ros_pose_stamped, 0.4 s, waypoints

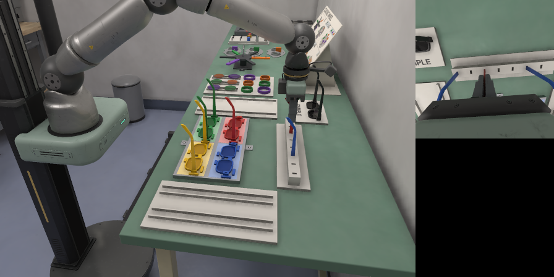R 700 59 86, 2 0 -100, 1 -100 0, 3. Camera 622 -803 522, -17 84 -51, 98 18 -3
pose: {position: {x: 0.7002, y: 0.0591, z: 0.0863}, orientation: {x: 1.000, y: 0.004, z: 0.011, w: 0.001}}
gripper: {position: 0.0033}

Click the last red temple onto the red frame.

pose: {position: {x: 0.6966, y: 0.0608, z: 0.1236}, orientation: {x: 1.000, y: 0.004, z: 0.011, w: 0.001}}
gripper: {position: 0.0003}
